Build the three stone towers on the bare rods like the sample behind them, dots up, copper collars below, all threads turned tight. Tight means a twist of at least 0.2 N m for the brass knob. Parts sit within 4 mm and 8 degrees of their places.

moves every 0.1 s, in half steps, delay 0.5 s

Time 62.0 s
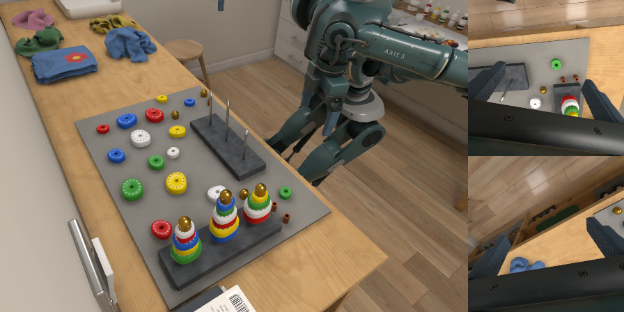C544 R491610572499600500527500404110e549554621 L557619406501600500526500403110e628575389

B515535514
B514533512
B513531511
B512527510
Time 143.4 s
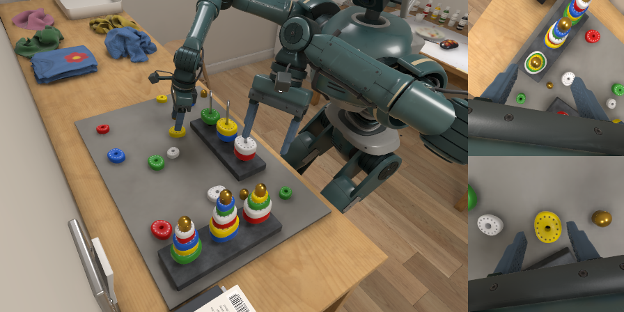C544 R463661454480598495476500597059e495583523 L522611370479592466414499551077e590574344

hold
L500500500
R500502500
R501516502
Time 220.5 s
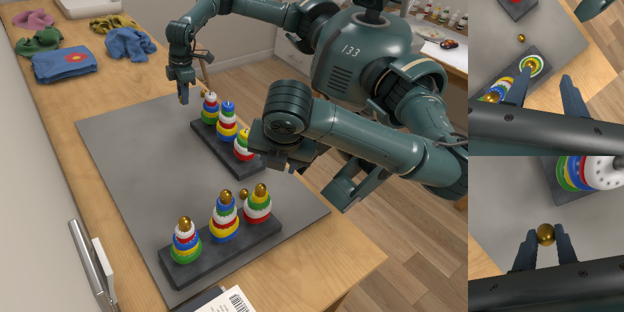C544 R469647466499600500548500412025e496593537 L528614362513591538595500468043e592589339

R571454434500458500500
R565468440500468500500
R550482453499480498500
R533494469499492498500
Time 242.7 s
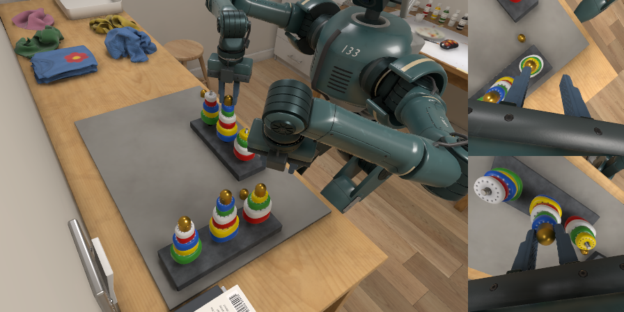C544 R503630440500600500596500474026e495585514 L528614362513591538595500468043e592589339

R500500500500614500500
R502500499500614500500
R502500499502614499500e507478501
R502500499502614499500
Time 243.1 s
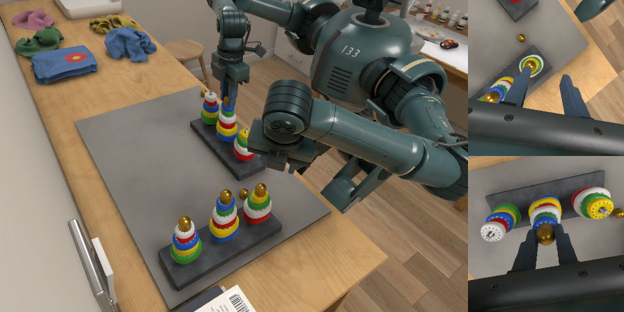C544 R503630440500600500549500413025e496582514 L528614362513591538595500468043e592589339

R501500497500614500500
R501502497500612500500e511476499
R501502497500612500500
R499502498500614500500
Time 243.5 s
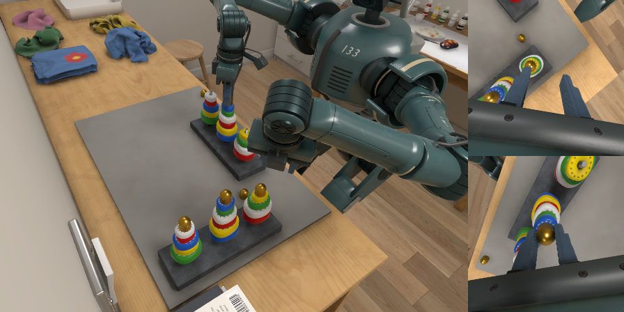C544 R503630440500600500468500405025e497578515 L528614362513591538595500468043e592589339

R499502498500614500500
R499502498500612500500e513472495
R499502498500614500500
R499502498502614499500
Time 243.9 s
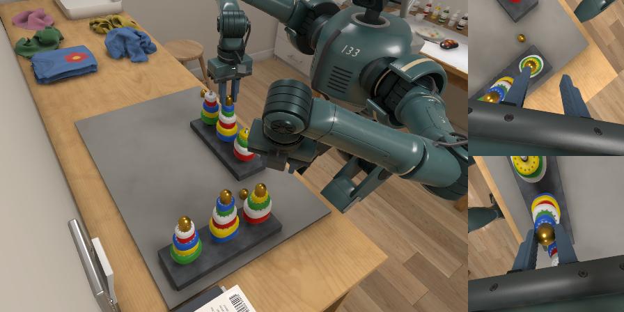C544 R503630441500600500408500460025e499573515 L528614362513591538595500468043e592589339

R499502498502614499500
R497502499500614500500e519470492
R497502499501612502500
R497502499501612502500
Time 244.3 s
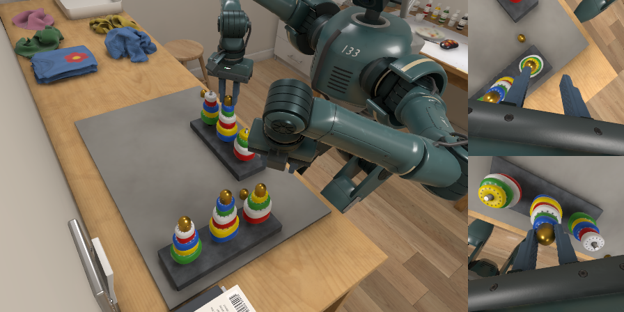C544 R503630441500600500409500541025e501568515 L528614362513591538595500468043e592589339

R497502499501612502500
R497502499501614502500
R496502502503614501500e529466487
R496502502502614499500
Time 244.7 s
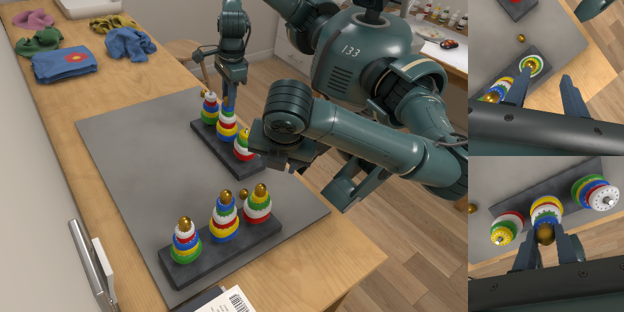C544 R503630440500600500470500596025e505562514 L528614362513591538595500468043e592589339

R496502502503604501500
R496502502503586501500
R496502502501542502510
R496502502500484500500
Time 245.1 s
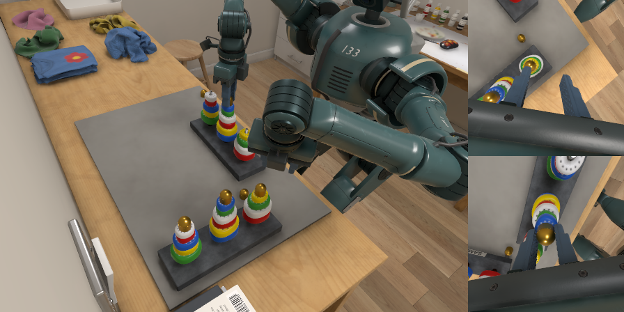C544 R503630440500600499551500586025e509556512 L528614362513591538595500468043e592589339

R500500500500434500500
R500500500500404500500
R502500499500388500500
R500500500500386500500
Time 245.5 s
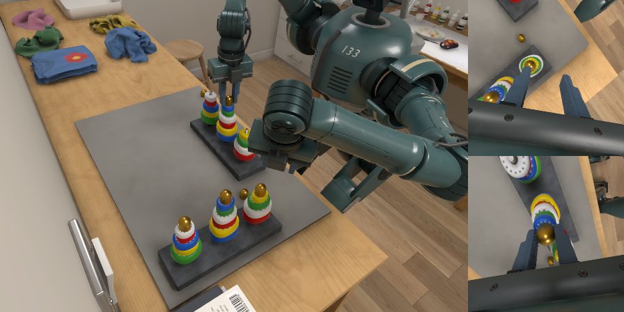C544 R503630440500600500594500534026e515550509 L528614362513591538595500468043e592589339

R500500500500384500500
R500500500500384500500e479526507
R500500500500386500500
R502500499500386500500
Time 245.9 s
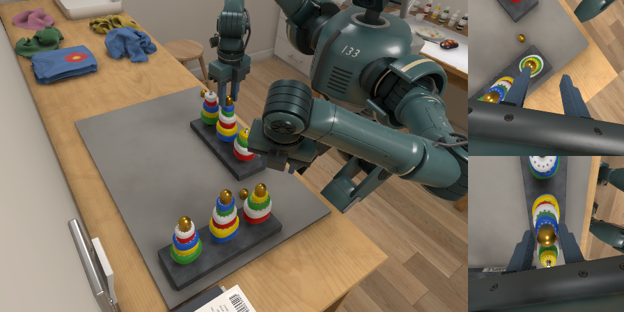C544 R503630440500600500565500576035e512553511 L528614362513591538595500468043e592589339

R500502500499386498500
R500500500499386498500
R500500500498386501500e488524504
R500500500498384501500
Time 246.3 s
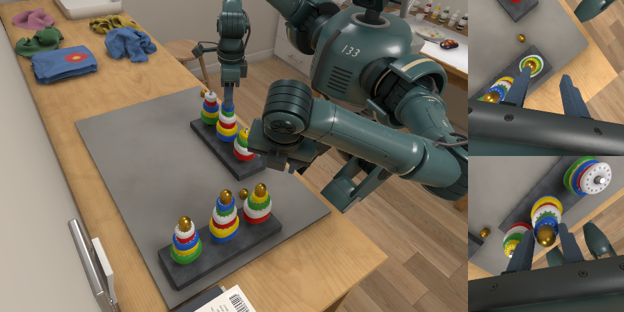C544 R503630440500600500485500599035e506560513 L528614362513591538595500468043e592589339

R502500499500386500500
R500500500500386500500
R500500500500386500500e490520503
R500500500500384500500
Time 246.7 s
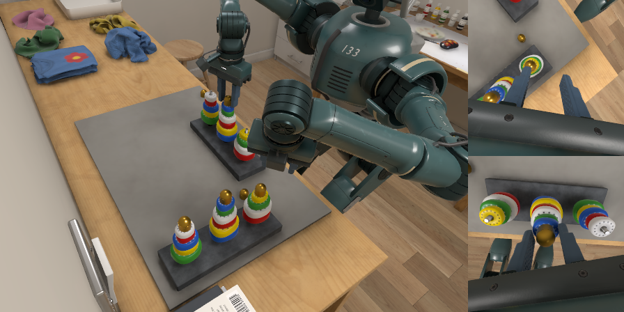C544 R503630440500600500416500554035e502566514 L528614362513591538595500468043e592589339

R500500500500384500500
R500502500499386498500
R500500500499384498500e494518501
R500500500498384501500
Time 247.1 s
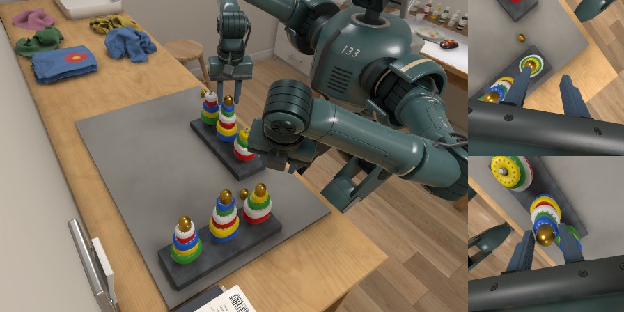C544 R503630440500600500404500473035e500572515 L528614362513591538595500468043e592589339

R500500500498384501500
R500500500500386500500
R500500500500396500500
R500500500500414500500
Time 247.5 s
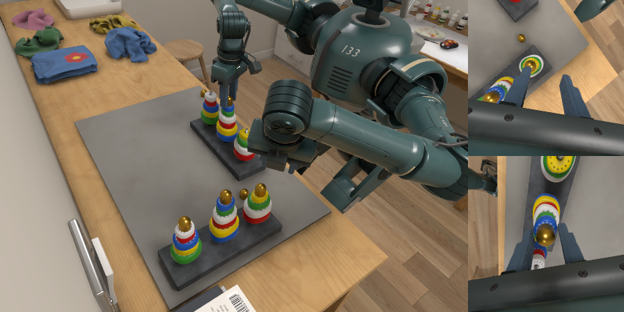C544 R503630440500600500457500410035e497577515 L528614362513591538595500468043e592589339

R500500500500442500500e499502498
R499500498500474500500
hold
R500500500500500500500
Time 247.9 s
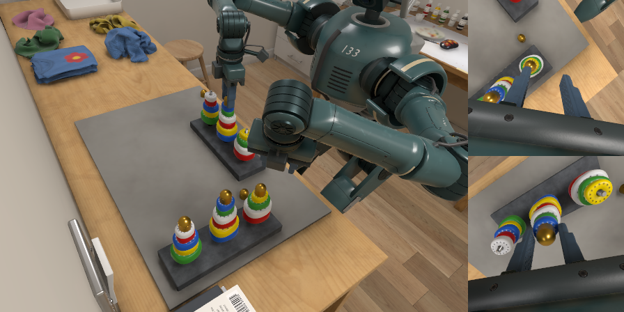C544 R503630440500600500539500408035e496581515 L528614362513591538595500468043e592589339

hold
R500500500500514500465
R500500500500542500500
R500500500500572500500
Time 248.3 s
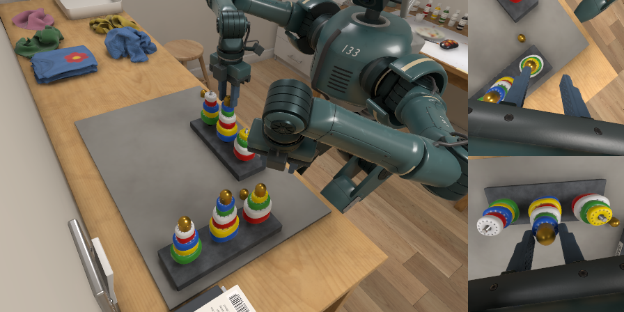C544 R503630440500600500568500427035e496582514 L528614362513591538595500468043e592589339

R502500499500598500500
R502500499500610500500e507478501
R502500499500614500500
R502500499502616499500
R502500499502614499500
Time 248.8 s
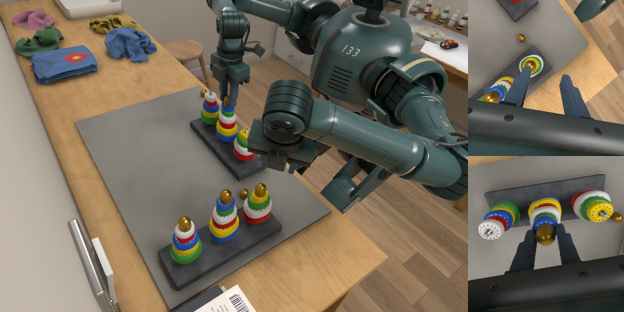C544 R503630440500600500558500418026e496582514 L528614362513591538595500468043e592589339

R502500499500614500500e509476500
R501500497500616500500
R501500497500616500500
R501500497500614500500e510476497
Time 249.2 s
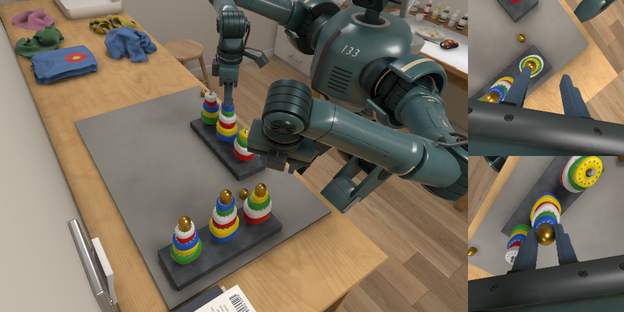C544 R503630440500600500484500401025e497578515 L528614362513591538595500468043e592589339

R501500497500616500500
R499500498500616500500
R498500496500616500500e514472497
R498500496500616500500
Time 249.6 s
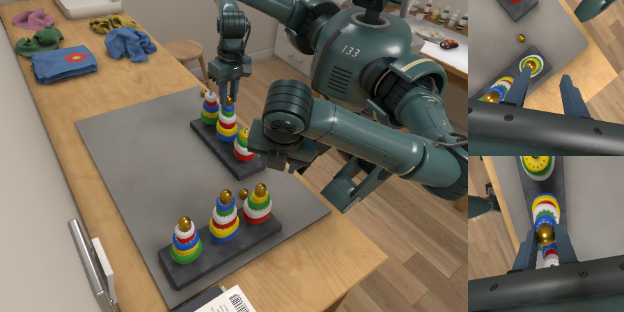C544 R503630441500600500415500447025e499574515 L528614362513591538595500468043e592589339

R498502496500616500500
R496502497500618500500
R498502501500600500500e517472493
R500500500500570500500
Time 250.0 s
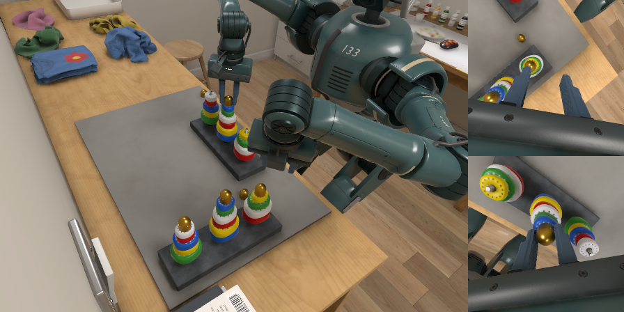C544 R503630441500600500404500528025e501569515 L528614362513591538595500468043e592589339

R500500500500548500500
R500500500500540500500
R500500500500500500500
hold
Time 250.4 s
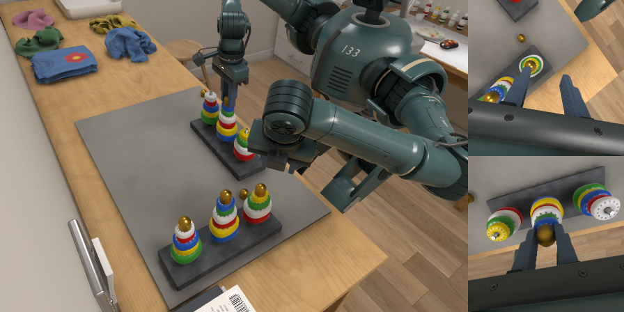C544 R503630440500600500457500590026e504563514 L528614362513591538595500468043e592589339

hold
hold
hold
R500500500500500500511
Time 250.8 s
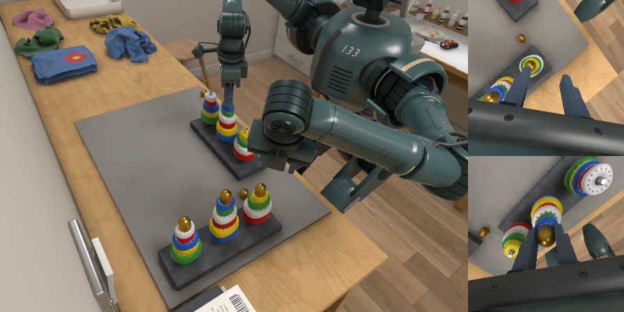C544 R503630440500600500497500600025e506560513 L528614362513591538595500468043e592589339

hold
hold
hold
hold
R500490500 L497502504498494501500
